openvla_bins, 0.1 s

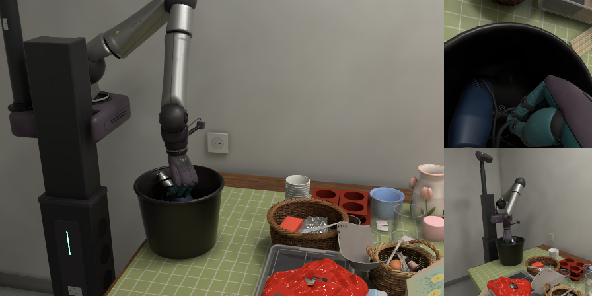R -129 128 1597, -37 65 66, 62 70 -35, 0, tips 14 43 124, 21 49 125, 6 48 125, -13 47 122, -27 49 109. Camera 865, -2 -93 -36

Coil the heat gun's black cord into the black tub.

126 130 127 130 108 113 0 128 128 128 128 128 128 128 128 128 128 128 128 128 128 128
